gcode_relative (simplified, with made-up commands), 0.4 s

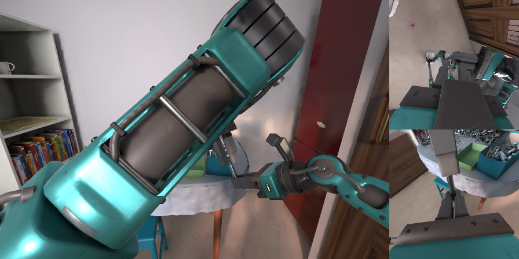R 449 288 128, -8 86 -50, 100 9 0, 10. L 451 325 181, 5 -50 -87, 8 -86 50, 28. Camera 101 71 401, 62 72 -29, 76 -65 0

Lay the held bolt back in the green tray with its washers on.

T1 G91 G1 X-0.1 Y0.1 Z0.6 A-4.6 B21.1 C-13.4 S7.1
T2 G91 G1 X15.5 Y-6.6 Z-12.1 A0.2 B-4.0 C2.4 S27.9
